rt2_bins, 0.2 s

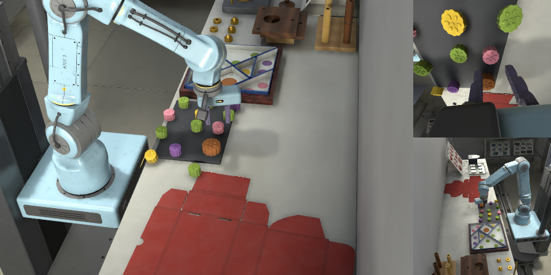R 430 25 60, 0 0 -100, 96 26 0, 38. Camera 694 -1077 942, -19 75 -64, 98 20 -6

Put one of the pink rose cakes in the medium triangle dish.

0 126 135 121 126 128 126 120
